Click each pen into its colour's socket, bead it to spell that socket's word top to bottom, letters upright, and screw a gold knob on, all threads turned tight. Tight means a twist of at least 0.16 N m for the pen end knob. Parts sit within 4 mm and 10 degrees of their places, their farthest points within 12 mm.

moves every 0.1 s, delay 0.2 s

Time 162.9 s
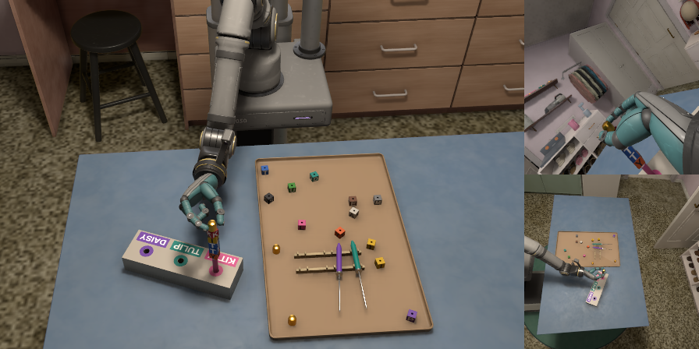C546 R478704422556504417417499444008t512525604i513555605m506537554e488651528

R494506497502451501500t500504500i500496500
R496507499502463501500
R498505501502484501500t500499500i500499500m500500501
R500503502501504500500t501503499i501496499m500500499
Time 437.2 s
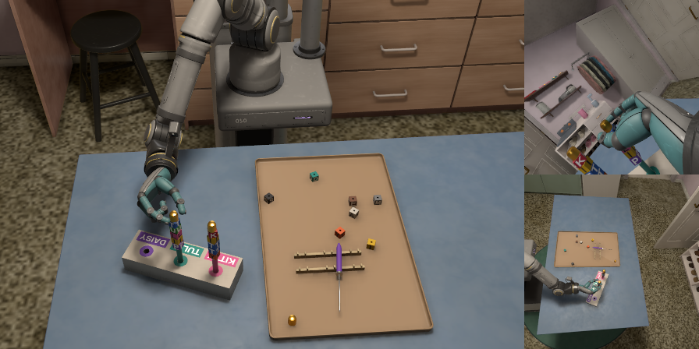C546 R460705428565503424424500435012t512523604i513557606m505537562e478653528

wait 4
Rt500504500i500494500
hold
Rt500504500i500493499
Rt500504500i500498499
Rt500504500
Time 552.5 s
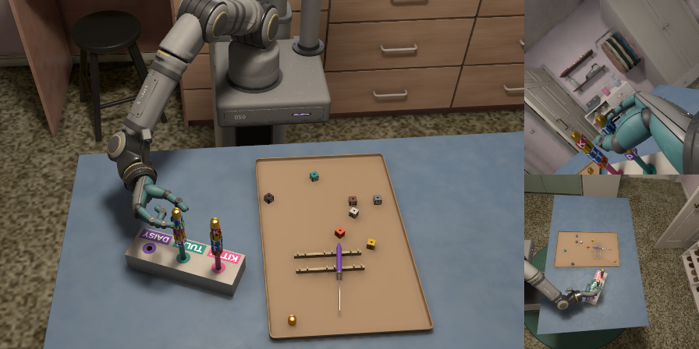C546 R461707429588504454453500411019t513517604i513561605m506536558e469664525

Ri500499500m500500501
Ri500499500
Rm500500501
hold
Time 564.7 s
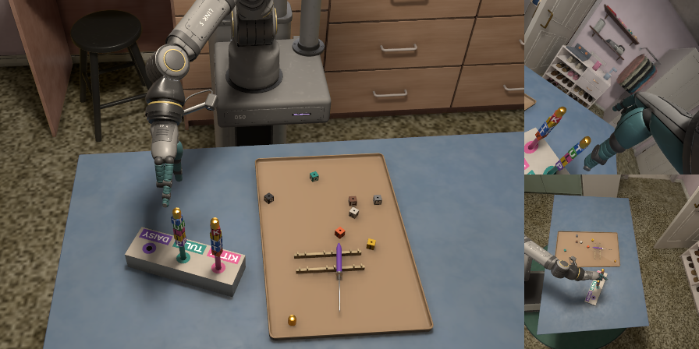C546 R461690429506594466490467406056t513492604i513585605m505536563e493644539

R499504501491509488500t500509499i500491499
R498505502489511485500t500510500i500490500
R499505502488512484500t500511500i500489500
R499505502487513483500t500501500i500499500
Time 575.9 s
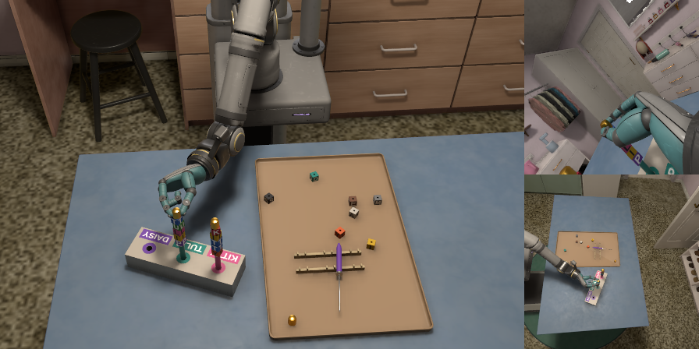C546 R462705430514504401401500486001t512531603i513551606m506538553e498651531

hold
hold
hold
hold
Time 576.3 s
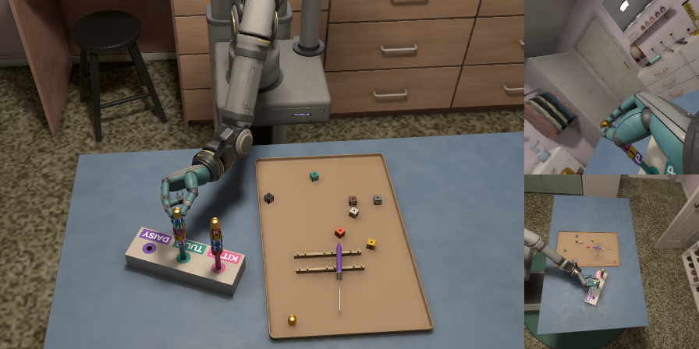C546 R462705430507504400400501493001t512531603i513551606m506538553e500651531

hold
R500500501499505501500
R501500501499509501500
hold
R501500501500506500500
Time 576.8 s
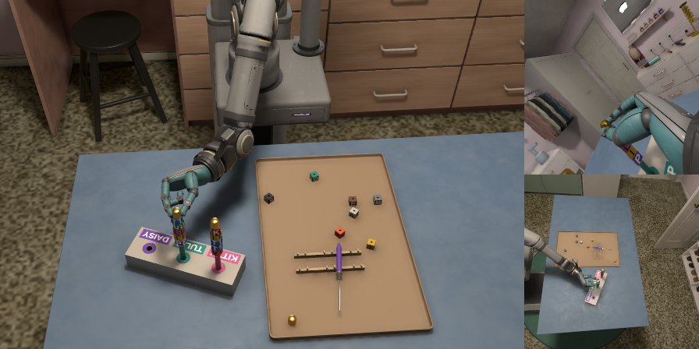C546 R462705430504504400400500496001t512531603i513551606m506538553e500651530

hold
hold
hold
hold
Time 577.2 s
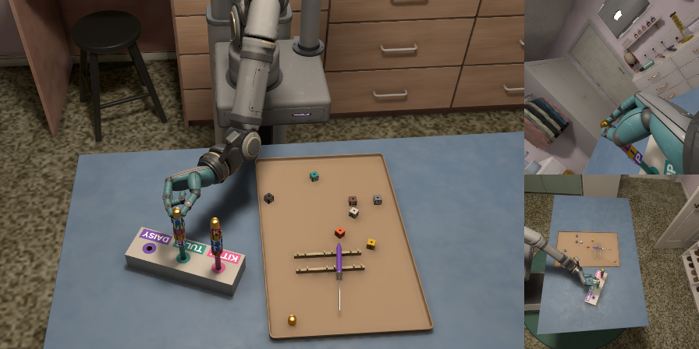C546 R462705430498504400400500502001t512532603i513552606m506538553e502652530

R500500500500505500500
R500500500500508500500t507527486
R501500500500508500500
hold
hold
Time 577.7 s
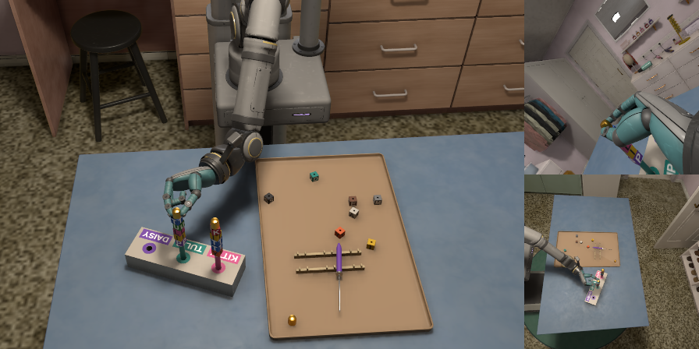C546 R462705430495504400400500505001t512532603i513552606m506538553e502653529

hold
hold
R500499501499505500500
R501499501499509500500
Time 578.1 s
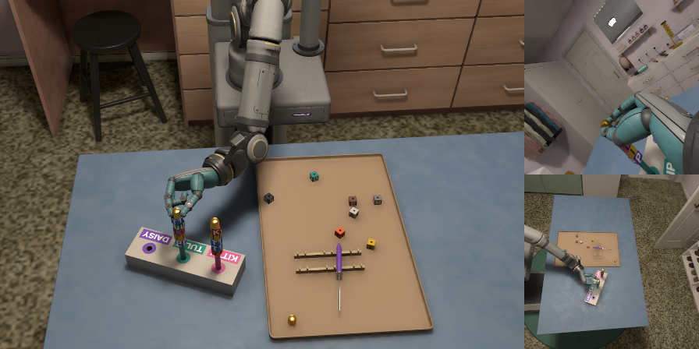C546 R462705430491504400400500509000t512532603i513552606m506538553e503653529

R501499501500509500500
hold
R500500501500503500500
hold
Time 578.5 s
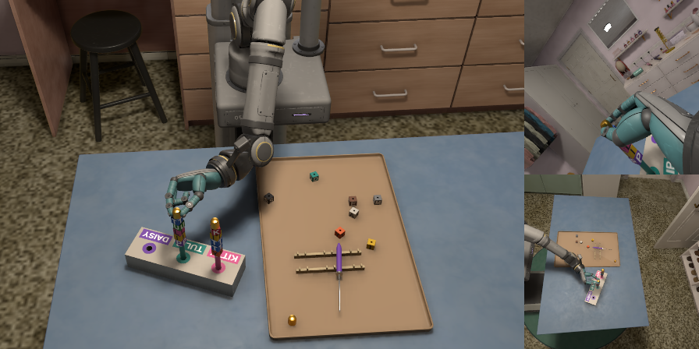C546 R462705430484504401401500516001t512532603i513552606m506538553e504654528

hold
hold
R500499501500505500500
R501499500500509500500
hold
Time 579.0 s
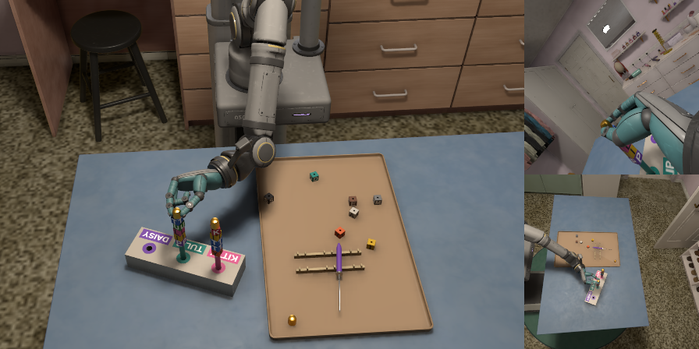C546 R462705430483504402402500517000t512532603i513552606m506538553e504654528

Rt507526487i508466480
hold
R499500501
hold
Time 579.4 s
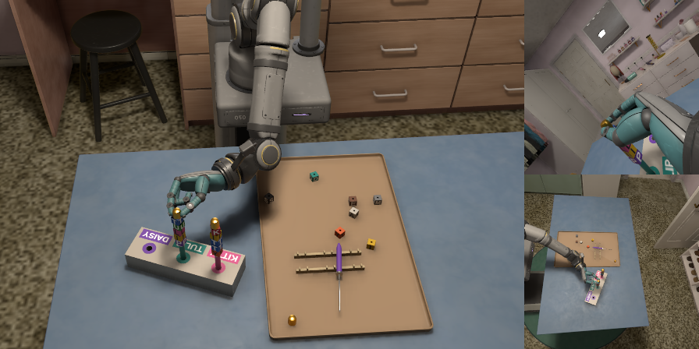C546 R463705429476504403403500524000t512532603i513552606m506538553e505656527

hold
R500499501500506500500
R500499501500509500500
R501500501500509500500
hold
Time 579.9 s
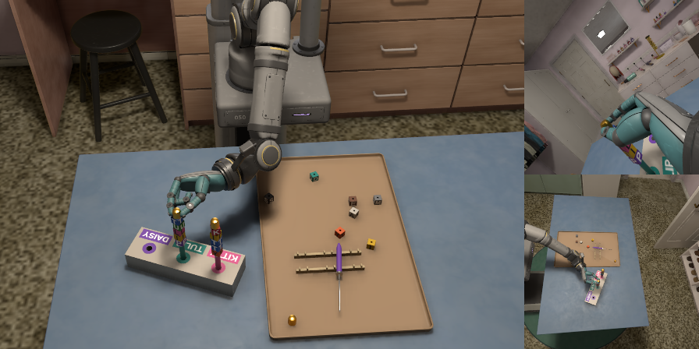C546 R462705430475504403403500525000t512532603i513552606m506538553e505656527

R500500501
hold
hold
R500499501499505501500
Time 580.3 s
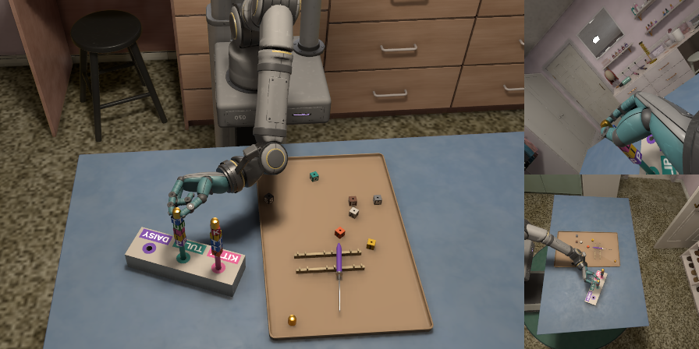C546 R463705430468504405405500532000t512532603i513552606m506538553e506658526

R500499500499509501500
R501499500500509500500
R500499500500506500500
hold
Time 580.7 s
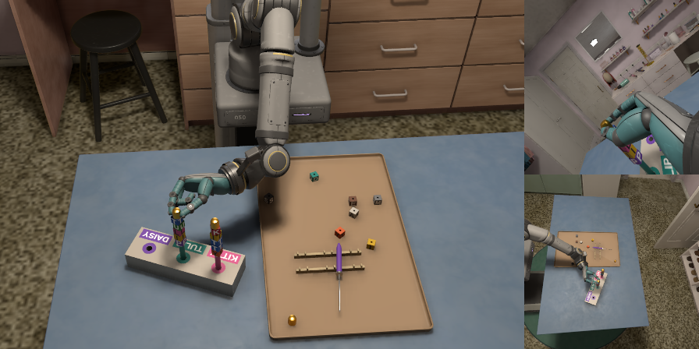C546 R463705429463503407407500537000t512532603i513552606m506538553e507659525

hold
Ri508465479
hold
R500499501500503500500
R500499501500508500500
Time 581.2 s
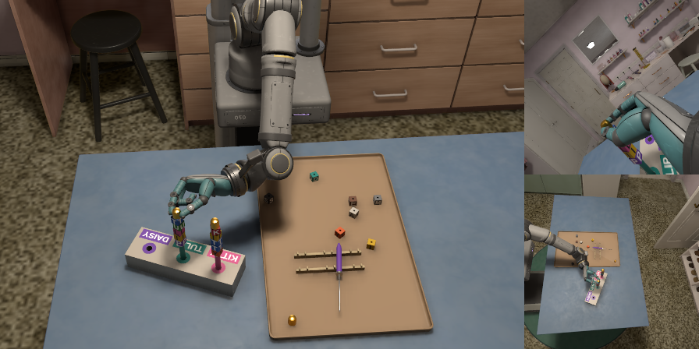C546 R463705429461504408408500539000t512532603i513552606m506538553e507660524

R501499500500509500500
hold
hold
hold
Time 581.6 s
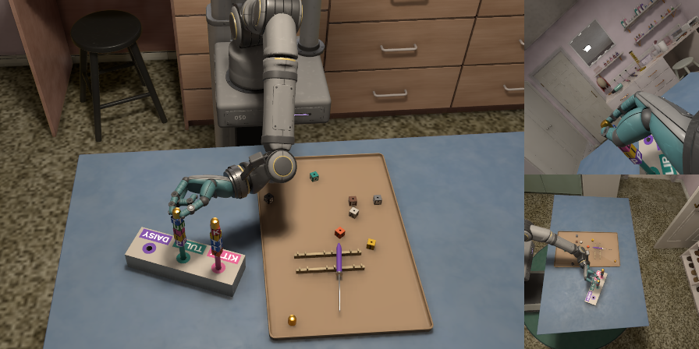C546 R463705429455504411411500545000t512532603i513552606m506538553e507661523

Rt507525488
hold
R499499501499502500500
R500499501499506500500
R500499501499509500500
R500499501500509500500
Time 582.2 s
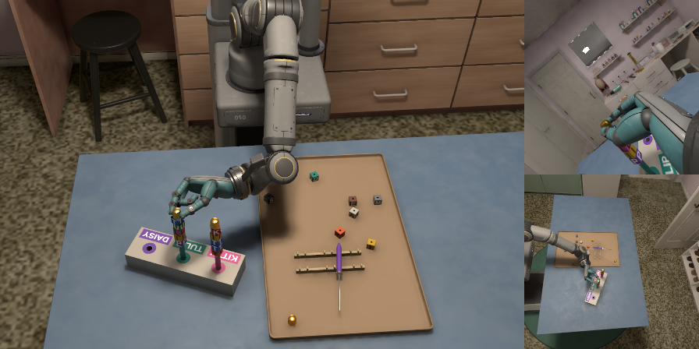C546 R463705429454504411411500546000t512532603i513552606m506538553e507662522

R500499501
hold
hold
hold
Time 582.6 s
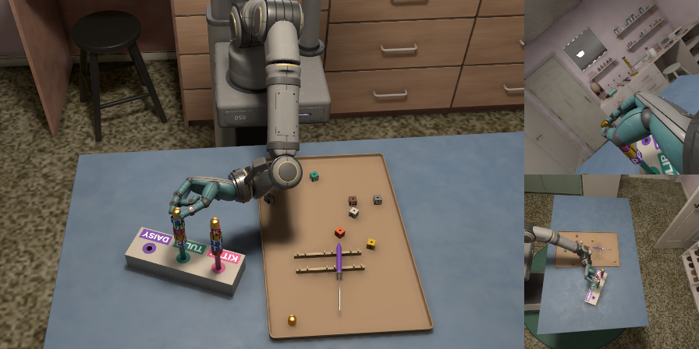C546 R463705429447504415415500553001t512532603i513552606m506538553e508665521

R500499500500505501500
R501499500500509501500
R501500500500509500500
hold
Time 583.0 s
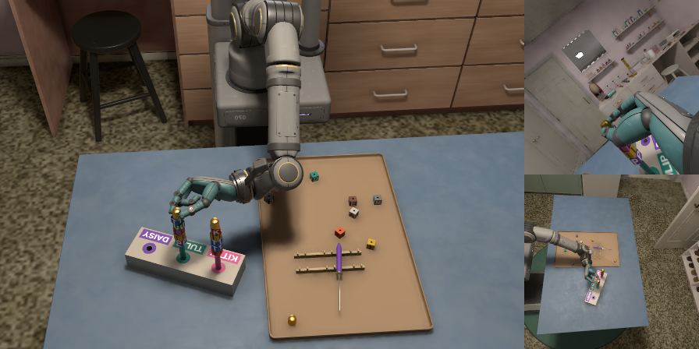C546 R463705429445504417417500555001t512532603i513552606m506538553e508665520

Rt503525486i505478486
R499503499500501500500t502521489i504483490
Rt499497502i499507503m500499510
Rt500500502i499504503
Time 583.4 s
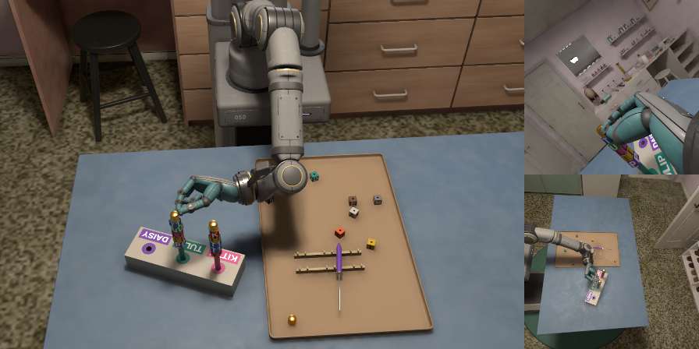C546 R463704430439504421421500561000t512535602i515541602m506538553e508669519

Ri499503503
Rt500503501i499504501
Rt501505498i501495497m500500499
hold
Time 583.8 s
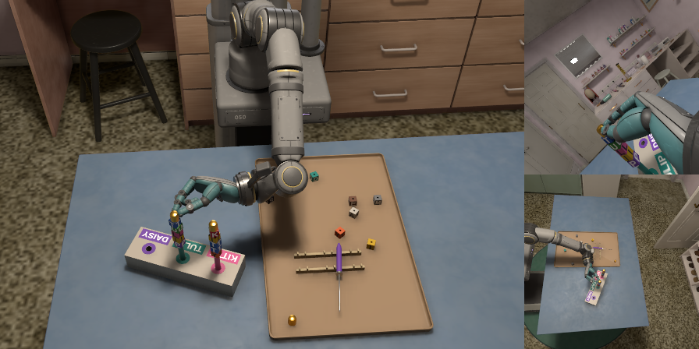C546 R463704430439503421421500561000t512534604i514546606m506537562e508669519

R498502499500497500500t501502498i501497498
R498502499500495500500t501495500i500504501
R498502499500493500500t501489501i499510501m500500501
R498503500501493499500t501488501i499511501
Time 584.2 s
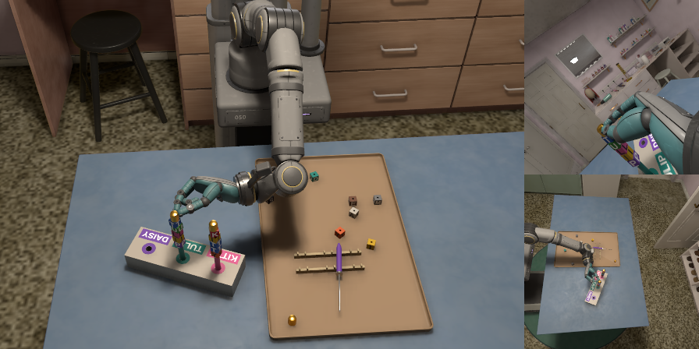C546 R463704430441503420420500559000t512534603i514545604m506537561e508668519

R498503500501494499500t500489501i498510501
R499504500501494499500i499506500
R498503501500491500500t500499500i500501500
R497502501500485500500i500499500
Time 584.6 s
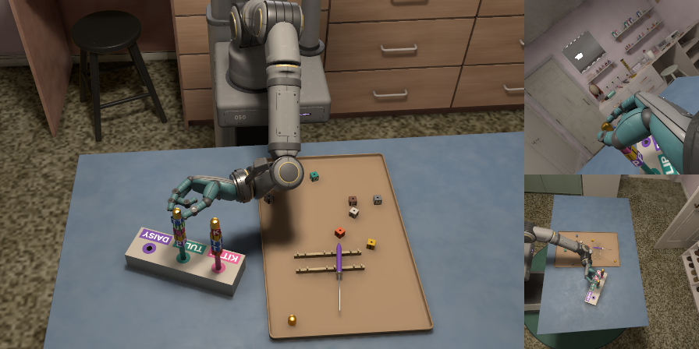C546 R463704429446503416416500554012t513522605i513557605m506537562e508666520

R495502502500480500500
R495502503500477500500i500499500
R495503503501476500500
R496503502501475500500e495479517
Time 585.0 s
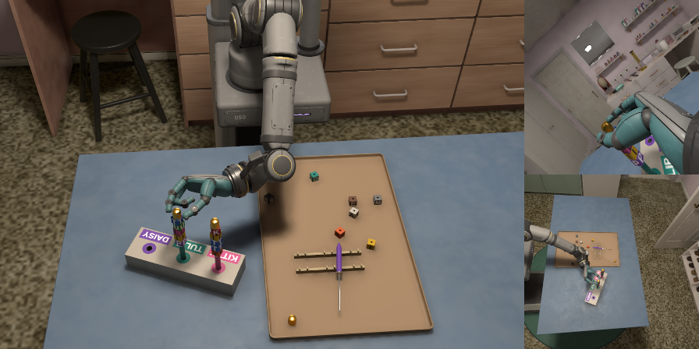C546 R462704429460503409409500540012t513522605i513557605m506537562e507661523

R496502502501475500500
R496502501501476499500
R495502501501476499500
R495502501501476500500
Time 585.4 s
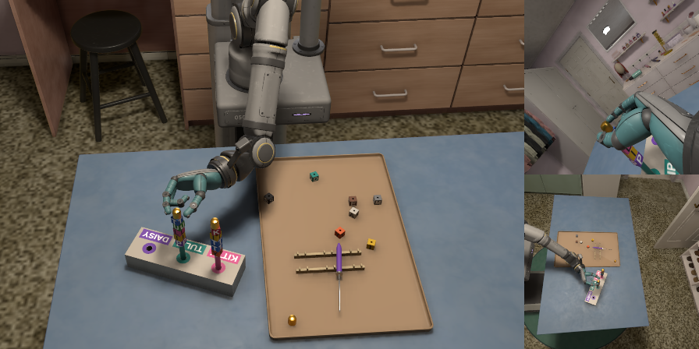C546 R462704430489503401401500511012t513522605i513557605m506537562e505654529

R495502501500475500500
R496502500500475500500
R497503500500475500500
R497502499501475500500
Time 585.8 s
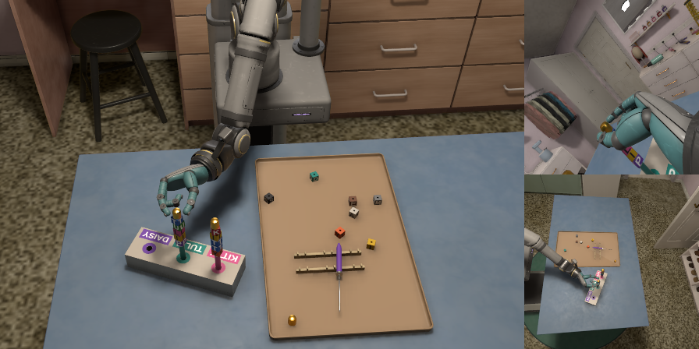C546 R461704430512503401401500488012t513522605i513556605m506537562e501651530

R497502499501475500500
R497501499501475500500
R496502499500475500500
R496502499500476500500
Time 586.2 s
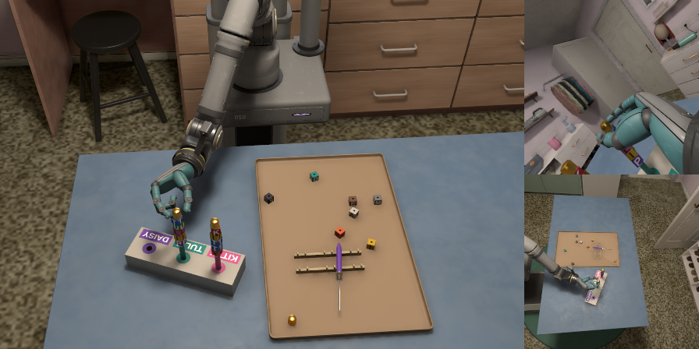C546 R461704430537503407407500463012t513522605i513556605m506537562e494651531

R497503499501481500500
R499503500501488500500
hold
hold
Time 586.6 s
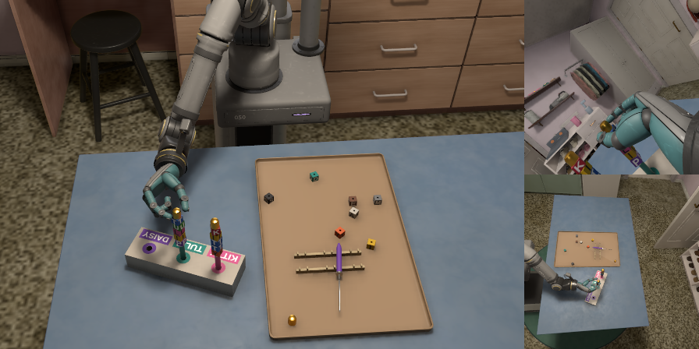C546 R461705430558503419419500442012t513522605i513556605m506537562e486653529

R500501500500499500500
hold
hold
hold
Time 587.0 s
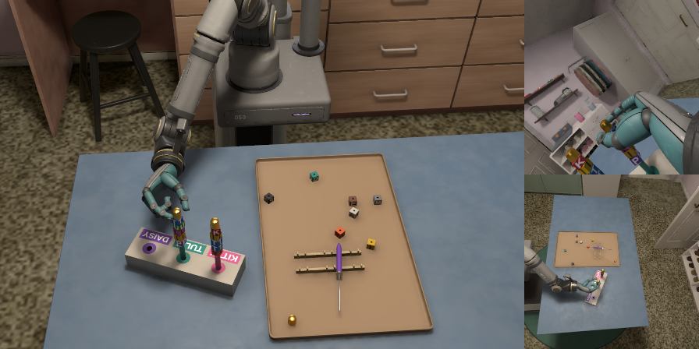C546 R461705430561504421421500439012t513522605i513556605m506537562e485653529

hold
hold
R500502499
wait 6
Rt500505500i500495500
R500501499
Rt500505500i501495500
Rt500505500i500499500
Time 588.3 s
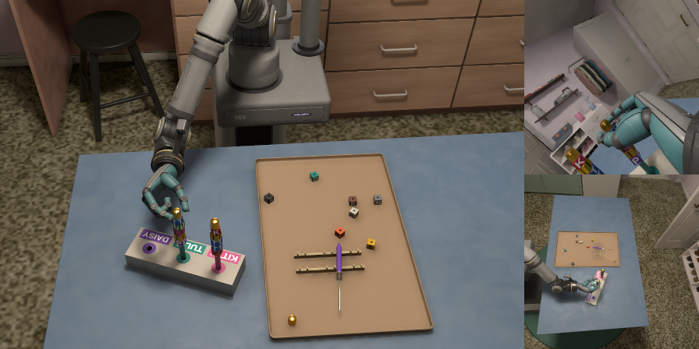C546 R461705430561504421421500439009t513525605i513554606m506537562e485653529

Rt500505500
Rt500501499i500497499
Rt501512496i503484495m500500499
Rt502523489i505473488m500500497
Rt504532483i507467481
Rm500500497
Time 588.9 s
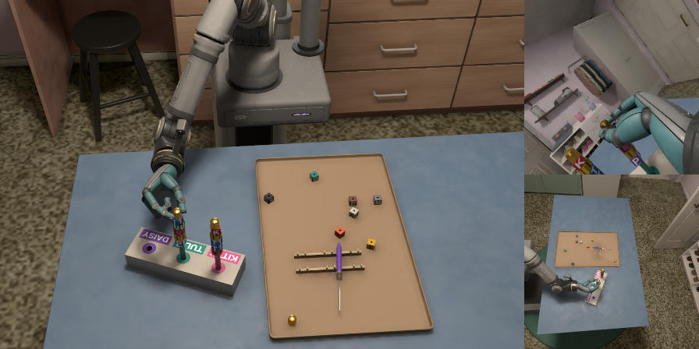C546 R461705429561504421421500439003t513529604i513552606m506537562e485653529

Rm500500497
hold
Rm500500497
hold
